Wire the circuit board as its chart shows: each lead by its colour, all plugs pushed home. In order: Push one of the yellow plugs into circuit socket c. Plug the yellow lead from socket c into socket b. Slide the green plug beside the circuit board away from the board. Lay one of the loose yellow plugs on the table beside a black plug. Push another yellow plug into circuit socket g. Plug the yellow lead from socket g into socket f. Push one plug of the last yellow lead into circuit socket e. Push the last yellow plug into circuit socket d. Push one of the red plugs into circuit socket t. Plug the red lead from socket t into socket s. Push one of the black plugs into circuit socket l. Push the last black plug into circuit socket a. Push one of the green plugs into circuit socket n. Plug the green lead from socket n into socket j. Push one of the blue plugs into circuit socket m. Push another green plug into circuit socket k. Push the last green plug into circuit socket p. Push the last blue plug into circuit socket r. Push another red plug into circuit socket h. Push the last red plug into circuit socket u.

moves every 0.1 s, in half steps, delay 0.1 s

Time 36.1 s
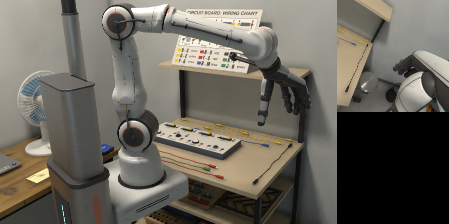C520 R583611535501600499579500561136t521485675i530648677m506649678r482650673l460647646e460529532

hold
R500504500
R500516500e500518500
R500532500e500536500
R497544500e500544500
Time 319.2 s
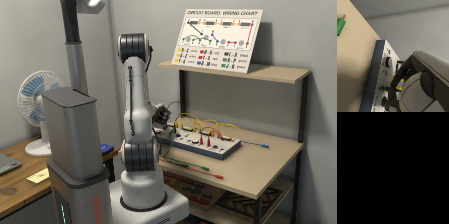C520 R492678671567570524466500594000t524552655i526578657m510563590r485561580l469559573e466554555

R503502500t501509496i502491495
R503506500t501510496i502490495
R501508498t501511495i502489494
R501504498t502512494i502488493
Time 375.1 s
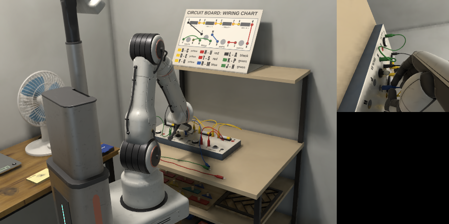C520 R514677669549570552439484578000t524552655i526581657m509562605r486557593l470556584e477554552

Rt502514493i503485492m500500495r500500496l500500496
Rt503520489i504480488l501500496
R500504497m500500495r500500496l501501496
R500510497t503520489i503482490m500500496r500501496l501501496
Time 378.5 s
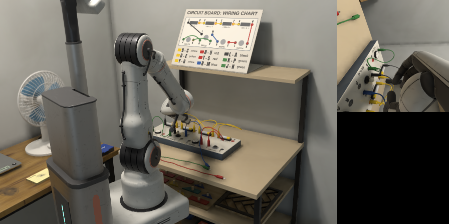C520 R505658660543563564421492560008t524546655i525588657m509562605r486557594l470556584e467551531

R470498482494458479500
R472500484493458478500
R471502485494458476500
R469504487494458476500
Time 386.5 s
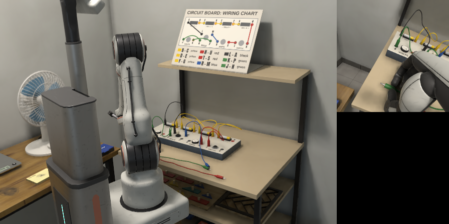C520 R452694653480597517565500576000t525551654i526581656m509562605r486557594l470556584e462553550

R501498498t500499500i500499500
R501492498t500501499i500498499m500500499r500500499l500500499
R501486498t500504497i501495496m500499495r500500496l500500497
R501480498t501506497l501500496
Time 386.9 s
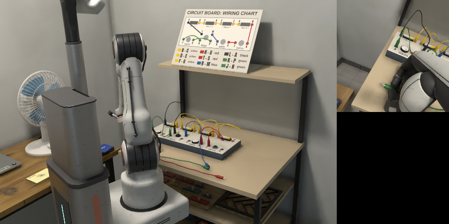C520 R452693653480597517565500576000t524551654i526580657m509562605r486557593l470556584e462553549

R501478498t500503499i500498499m500500495r500500496l501501496
R500476500i500498500m500500495r500500496l501501496
R500474500r500501496
R500476497m500500496r500501496l500501497
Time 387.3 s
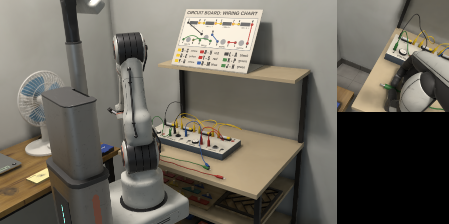C520 R452688653480597517565500576000t524552654i526579656m510562598r486557587l470557578e463552545

R500484497t501503499m500501496r500501497l500501497
hold
Ri501497498r499502498
hold
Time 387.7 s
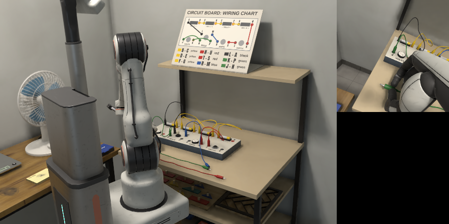C520 R452686653480597517565500576000t524552654i526579657m510563593r486558584l470558575e464552543

hold
R500480500493502486500r500501499
R499462502485504474500t500504499i500496499m500501499l500501499
R512450513478504468500m500501498r500501498
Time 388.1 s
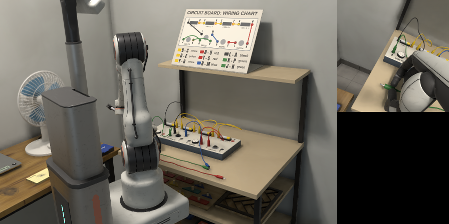C520 R453682653490599513566497575000t524552654i526579656m510563593r486560583l469558575e463552542

R533446529473504467500t501506498i501495498m500501498r500501498l500501498
R547438538468506467500i501494497m500500498r500501498
R556436543466506466500t501507497i501493496r500501498
R560450544465506467500t501508497i501492496m500500498
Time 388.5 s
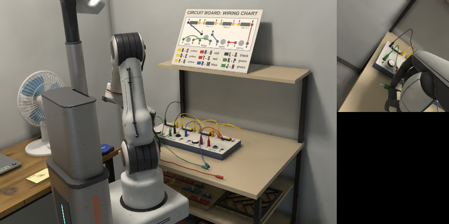C520 R461670658511599494568496573000t524552654i526578657m510564590r486560581l469559573e460554552

R564466545465506467500
R564490545465504467500t502509496i502491496
R562512545466504466500
R557534544468504467500
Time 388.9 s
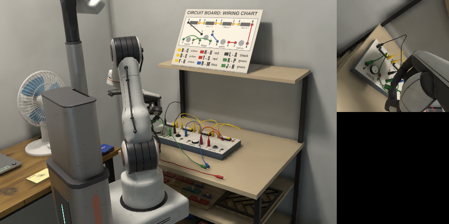C520 R476665667533589469571499571000t524553654i526578657m510564589r486561580l469559573e456562573

R547546538471502472500
R538544530477502478500
R527536521483500483500
R514518512491500489500t501508497i501493496
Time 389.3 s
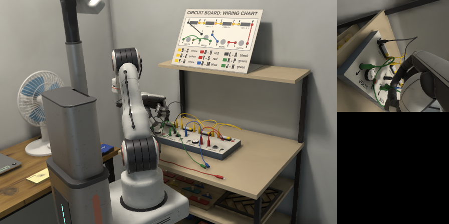C520 R486673674546574451572500569000t525553654i527578657m510564589r486561580l469559573e454575591

R506506502t501507497l500500499
R501498498501498498500t501506497i500494497
Rt501504498i500496498
Rm500500501l501500501
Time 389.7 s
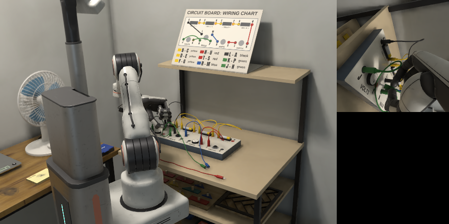C520 R487674675549571449572500569000t525552654i526578657m510564589r486561580l468559572e453577592

hold
hold
R504504495
R507510492
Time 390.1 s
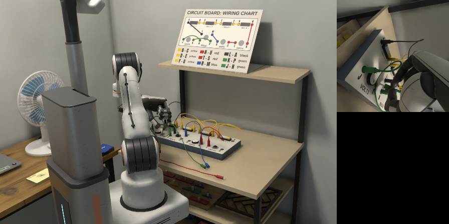C520 R488675675549571449572500569000t525552654i526578657m510564590r486561580l469559573e453577592

R504512493
R500508497
R494504498
R489500498
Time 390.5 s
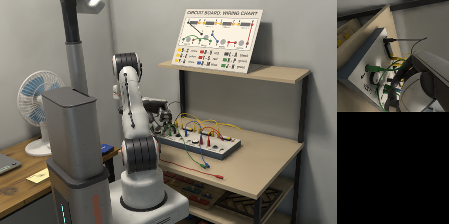C520 R487677674549571449572500569000t525552654i526578657m510564590r486561580l469559573e453577592

R484498497
R486498498
R491498498
R498498499
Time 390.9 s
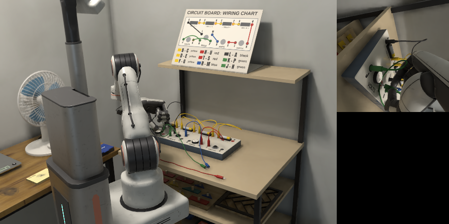C520 R485677674549571449572500569000t525552654i526578657m510564590r486561580l469559573e452577592

R507496498
R513492498
R511488499
R508488499
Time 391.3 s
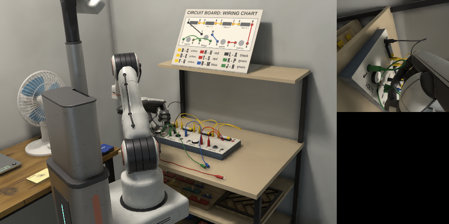C520 R487676674549571449572500569000t525552654i526578657m510564590r486561580l469559573e453577592

R506490500
hold
hold
hold
hold
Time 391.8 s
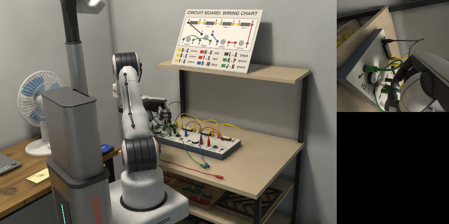C520 R487675674549571449572500569000t525552654i526578657m510564590r486561580l469559573e453576592

hold
R500498497
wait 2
R494506498
R491512498
R500512497
R508508497
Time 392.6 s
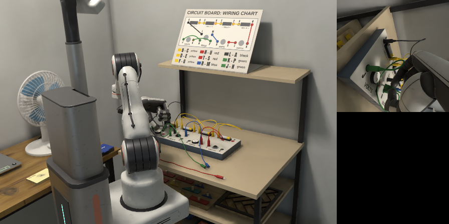C520 R486676674549571449572500569000t525552654i526578657m510564590r486561580l469559573e453577592

R512506495
R511506496
R501500498
R492494501
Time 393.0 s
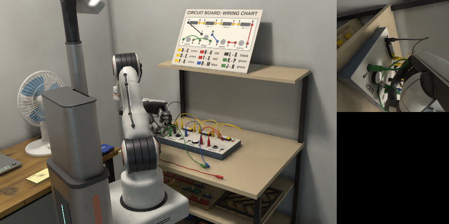C520 R488678674549571449572500569000t524552654i526578657m510564590r486561580l469559573e453577593

R488494505t501505498i501495497
R489496506i501496498
R491496508
R491496508
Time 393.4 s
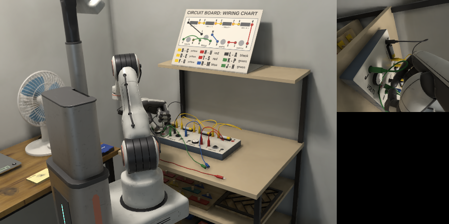C520 R486677675549571449572500569000t525552654i526578657m510564590r486561580l469559573e452578593

R492500506t501504499
R492502506
R495504503
Rt501505498i500495498
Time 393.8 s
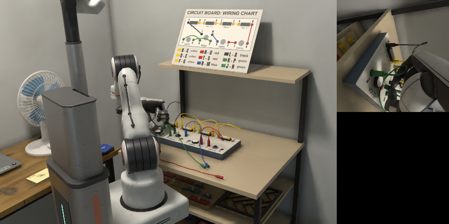C520 R484677677549571449572500569000t524552655i526578657m510564590r486561580l469559573e452580595

R501502498t502506497i501494497
Rt501507497
Rt502508497i502492496m500500499
Rt502509496i502492495
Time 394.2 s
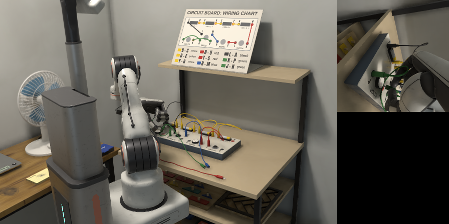C520 R484678677549571449572500569000t524552655i526578657m510564590r486561580l469559573e452580595

Ri501491495
R500494497i501491495
R500486497
R504482495t501508496i501493496
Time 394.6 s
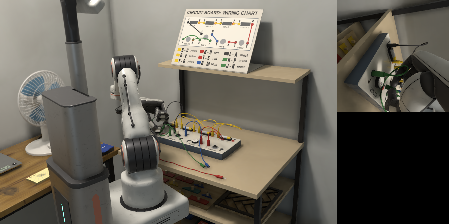C520 R484677677549571449572500569000t525552655i526578657m510564589r486561580l469559573e452579594

R505482494t501505498i501495498l500500499
R505490494t501504498i501496498
Rm500500501l501500500
Rl501500501
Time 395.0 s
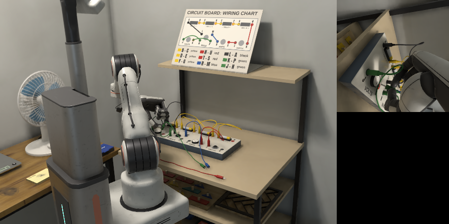C520 R485675676549571449572500569000t525552655i526578657m510564589r486561580l469559572e452578593

hold
hold
hold
R505500491
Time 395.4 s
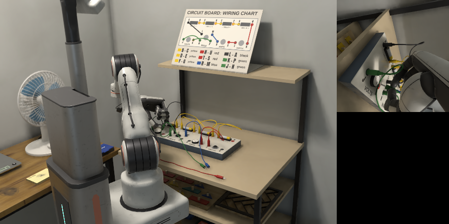C520 R485675676549571449572500569000t525552655i526578657m510564590r486561580l469559573e452578593

R509504484
R508508488
R504512495
R505512497
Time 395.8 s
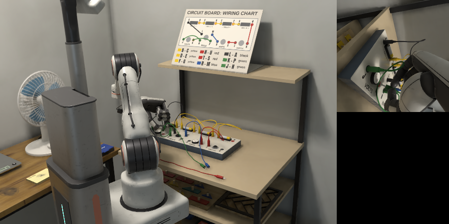C520 R486677674549571449572500569000t525552655i526578657m510564590r486561580l469559573e453577593

R511510494
R515508495
R512506495
R501500498
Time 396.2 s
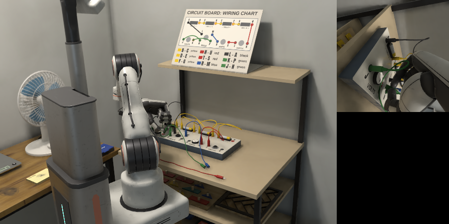C520 R488679674549571449572500569000t525552655i526578657m510564590r486561580l469559573e454577593

R489494504
R486492507
R488494508t501505498
R491498508t501506497i501495497
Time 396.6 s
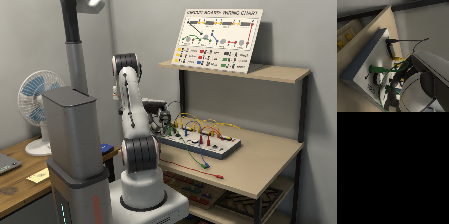C520 R486678675549571449572500569000t525552655i526578657m510564590r486561580l469559573e453578594

R489500506t500505498i500496498
R489502506
R492504506t501507497i501494497
R495504503i501493496
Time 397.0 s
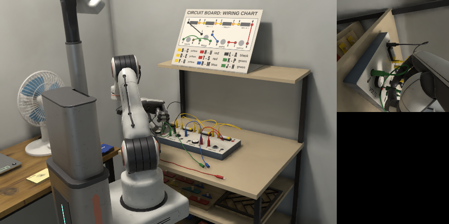C520 R484678677549571449572500569000t524552655i526578657m510564590r486561580l469559573e451580595

R498502499t502508496i502492496m500500499
R501502498t502509496i502491495
R501500498
Rt502510496
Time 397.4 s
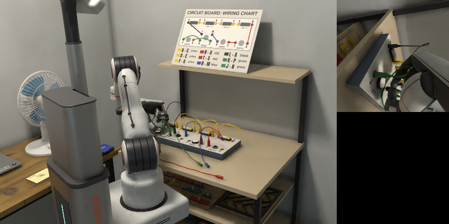C520 R484679677549571449572500569000t525552655i526578657m510564589r486561580l469559573e451580595

hold
Rt501507497i501494496
Rt501505497i500495497
R500502497t501508496i501492496m499500501
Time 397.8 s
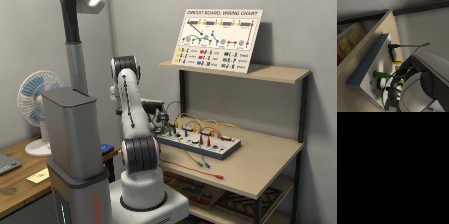C520 R484679677549571449572500569000t524552655i526578657m510564589r486561580l469559573e451580595

R498506499t502510496i502490495
Rt502511495i502489494
Rt502510496i502491495
R501500498t501504498i501496498
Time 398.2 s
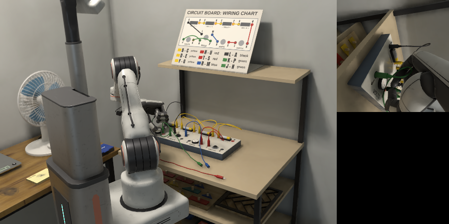C520 R484680677549571449572500569000t524553655i526579657m509564590r486561580l469559573e451581596

R503496497501500498500t500499500i500501500
R504488493507500492500t500498500
R503480487515500486500t500497500i499502500
R503484487516500485500t500497500i500503500
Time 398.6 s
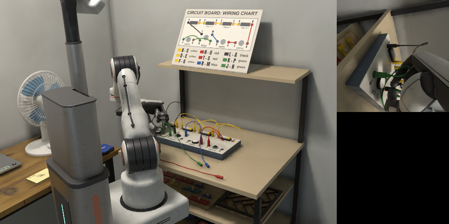C520 R484678677553571453572492569000t524551655i526580657m509564590r486561580l469559573e451579594

R501494493512500486500t500497500i500503500
R500500497t500499500
Ri499502500m500499506r500499502l501498503
Rt500501500m500498510r500497509l501496505
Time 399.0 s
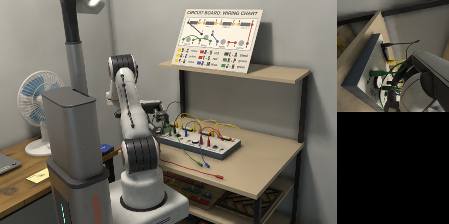C520 R485677676557570457571484568003t524548655i526583657m509563591r486561580l469559573e449579593

Rt500504500i500496499m500499514r500497513l501497512
Rt500506500i501494499
Ri501494499
Rt500500499i500499499
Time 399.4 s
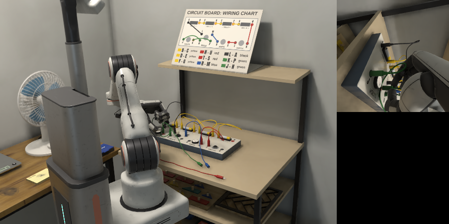C520 R485677676557570457571484568000t524552655i526581657m509562604r486558593l470555585e449579593

Rt501506496i501493496m500500499r500500499l500500498
Rt502513492i503486491m500500495r500500496l501500496
Rt503519490i504481489
R501502498m500500495r500500496l501501496
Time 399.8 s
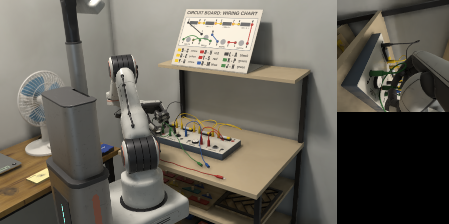C520 R485677676557570457571484568000t525553654i526578655m509562600r486557590l470556582e449579593

R501508498501500498500t502520490m500500496r500500496l501501496
R501512498m500500496r500500496
R501514496m500500496r500501496l500501497
R503516497t504520489m500500496r500501496l500501497
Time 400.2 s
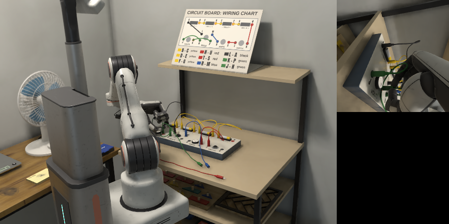C520 R484678676557570457571484568000t524553654i526578655m509562595r486558585l470557577e449579594

R503514497m500500496r500501496l500501497
R504516495m500500496r499501496l500501497
R504518495
Rm500502498r499502498l500501498
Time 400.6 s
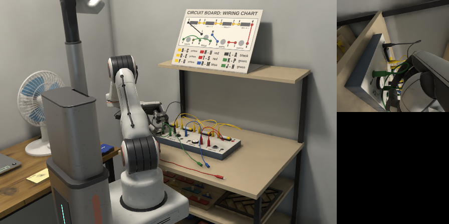C520 R484679676557570458571483568000t522553654i526579655m509562590r486559581l469558573e449579594

hold
hold
R502506494t503511495i502490495
R502498494t500501500i500499500m500499500r500499500l500500501
R502494494t500499500i500501500
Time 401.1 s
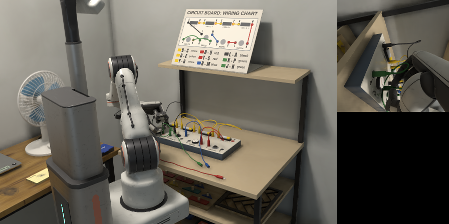C520 R485678676557570458571484568000t523553654i526579655m509564589r485560580l469559572e449579594

R500492497t499498500i500502500
R496484502t500497500i500502500
R489474506t500497500i500503500l501500500
R482460511t501495500i499506501m500499506r500499505l501498503
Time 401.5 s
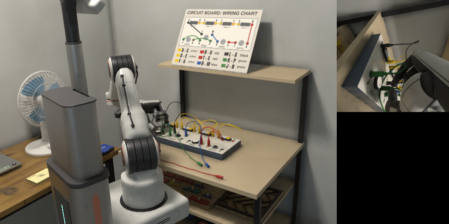C520 R483675677557570457571484568001t523550654i526581656m509563589r486559580l468559573e449579593

R480454511m500498510
R488466508t501497500i499504501m500498510r500499504l501498508
Rm500500509r500499507l501499506
R501498498m500502505
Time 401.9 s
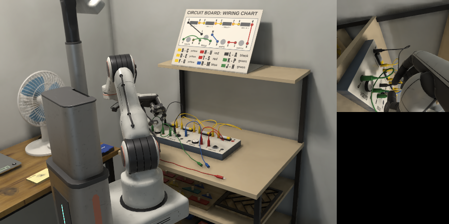C520 R481669679557570457571484568007t524546654i525587657m509561602r486557589l469556581e448578592

Rm500500503r500500506l500500502
R503496497500498500500m499500502r500500503l500500502
R518488489500486503500r500500503l501500502
R531476479499472507500
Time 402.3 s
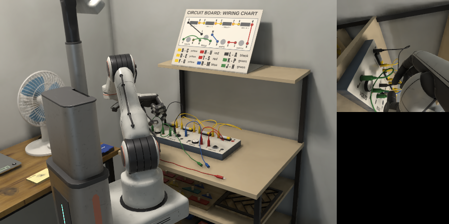C520 R482668679559570459568484571007t524546654i525587657m509561605r486557593l469556583e449576590

R537470469499462510500l501499501
R537472466502458510500
R538474462504454511500
R537476458504452511500
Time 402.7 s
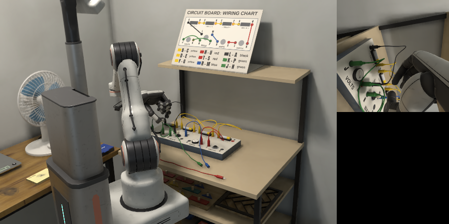C520 R491662673564574478544488589007t524546654i525587657m508561605r486557594l470555584e458560570

R534476458504452511500
R532478456504452511500
R530478452505452512500
R529478451505454510500
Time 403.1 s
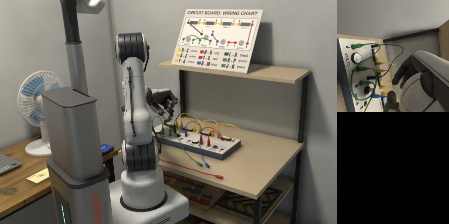C520 R498658664561579507505488599007t524546654i525587657m508561605r486557594l470555584e465552543

R529478448503454508500
R525484453502456507500
R518490463500468506500
R511496478497482503500
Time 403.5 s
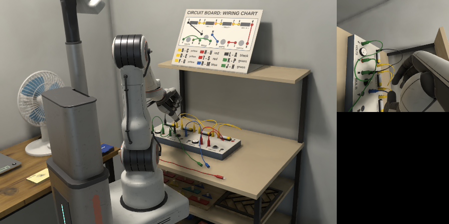C520 R501655656555581523479486597007t524546654i525587657m508561605r486557594l470555584e465551523

R509498487496488502500
R506500487499490502500
R506496490500488500500
R506496490499486502500
